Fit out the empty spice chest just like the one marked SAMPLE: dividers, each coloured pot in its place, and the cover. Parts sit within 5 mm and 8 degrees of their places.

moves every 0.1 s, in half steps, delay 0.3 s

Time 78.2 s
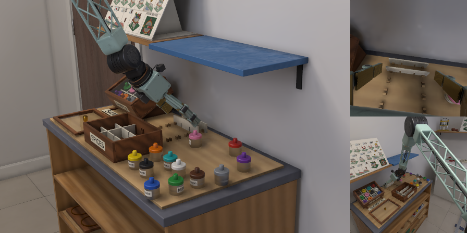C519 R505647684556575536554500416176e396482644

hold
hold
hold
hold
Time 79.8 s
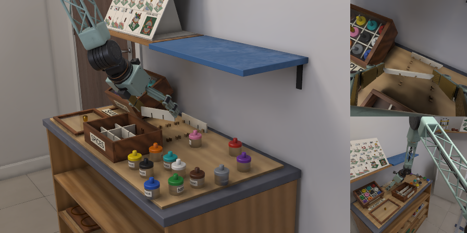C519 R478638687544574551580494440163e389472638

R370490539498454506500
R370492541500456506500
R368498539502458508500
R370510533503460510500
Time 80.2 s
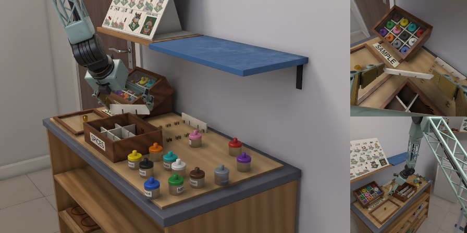C519 R448635694524576561596493472163e382462637

R377522526505464510500
R407540515505474510500
R442554507506484508500
R474554503504490508500
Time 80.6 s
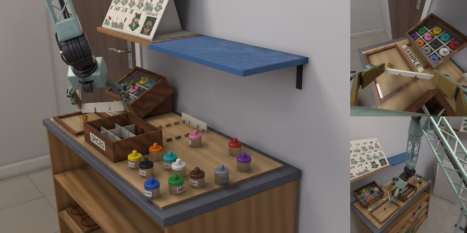C519 R425636700507576564600495494163e379460640

R490542501
R498526500
R500516500498500498513
hold
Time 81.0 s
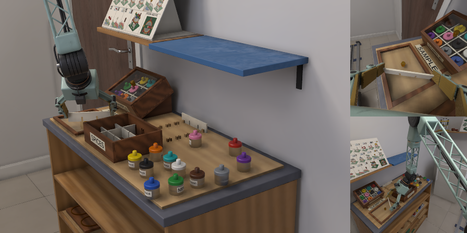C519 R414646702497574567600500505163e386468641

R500502500
R500500500500502500500
hold
R500500500500500500500
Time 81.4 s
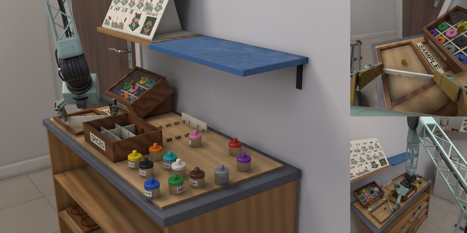C519 R414648702497574567600500505175e388471641

hold
hold
hold
hold
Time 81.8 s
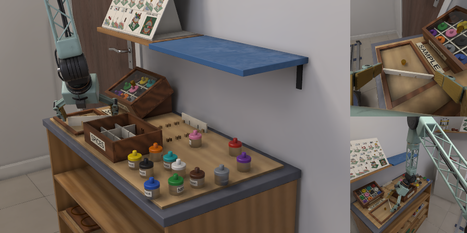C519 R414648702497574567600500505176e388471641

hold
R501488488
R501474478498502502500
R503466480492512510500
R506468492483524519500
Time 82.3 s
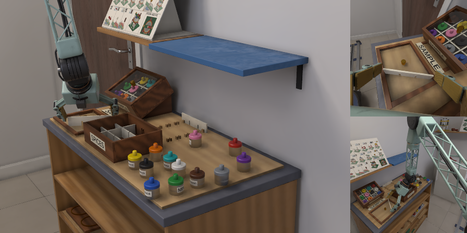C519 R414648702497574567600500505176e388471641

R506474500477528523500
R506476502477530523500
R504482504477530523460
R504484502479530523460
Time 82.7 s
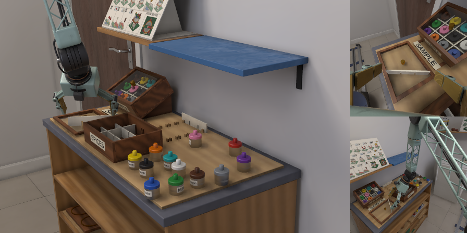C519 R415642698497579561599509493176e383464640

R504486502479530521460
R504488502479532521500
R500490502479534519500
R500496502479536517500
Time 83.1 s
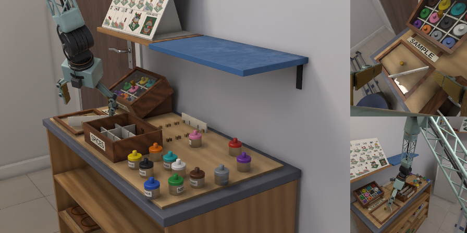C519 R416638699496587549592522469176e375457646

R498498502479536517460
R498500502479536515460
R498500502481538513460
R498502504479538511460
